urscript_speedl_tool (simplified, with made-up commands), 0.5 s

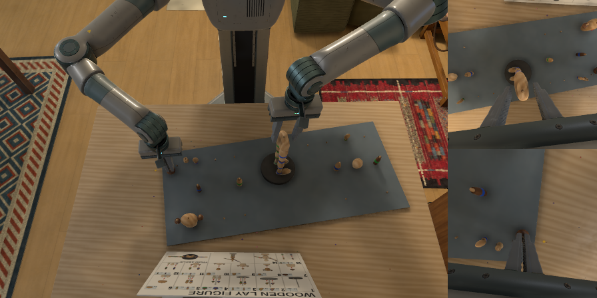R -249 1048 507, 0 100 0, -100 0 -7, 5. L 130 856 504, -9 100 -2, -99 -9 -12, 49. Base. Camera 1089, -5 88 48, 100 6 0

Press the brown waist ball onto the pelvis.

right: speedl(in_tool([0.000, 0.000, 0.000, 0.00, 0.00, 0.00]), a=5)
right: rq_move(255)
left: speedl(in_tool([0.000, 0.001, -0.010, 0.00, 0.00, 0.00]), a=5)
left: rq_move(236)
set_base([0.000, 0.000, 0.000])
